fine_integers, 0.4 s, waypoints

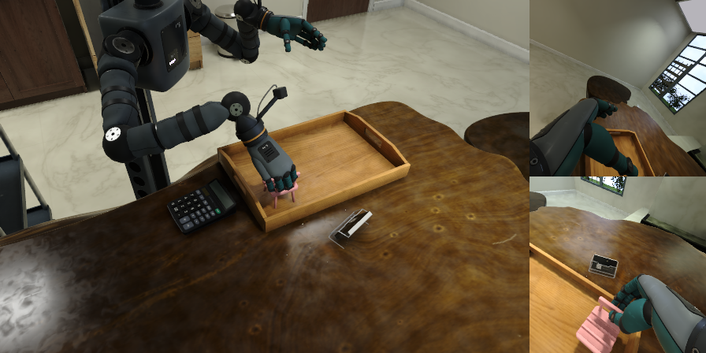R 534 -280 112, 11 34 -93, 80 -59 -12, 4, tips 16 36 124, 21 56 125, 4 54 125, -12 51 121, -27 53 109. L 479 102 277, 67 -67 -33, -71 -71 0, 96, tips 15 12 123, 21 -106 124, 4 -106 125, -13 -107 122, -28 -104 102. Camera 676 -915 736, -21 69 -69, 95 31 1
53361,-27997,11241,-25609,-12649,-3750,384,1597,3615,12411,2076,5630,12530,371,5369,12483,-1213,5063,12097,-2741,5253,10891,47873,10176,27712,20826,-8619,14748,9600,1503,1197,12309,2111,-10565,12424,397,-10618,12530,-1256,-10690,12154,-2815,-10437,10222

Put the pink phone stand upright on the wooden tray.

53364,-27997,11281,-25607,-12648,-3753,1004,1604,3254,12439,2206,5886,12544,378,5791,12498,-1220,5394,12116,-2740,5687,10890,47860,10163,27721,20827,-8623,14745,9600,1502,1195,12310,2112,-10563,12425,397,-10616,12531,-1257,-10692,12153,-2815,-10436,10223
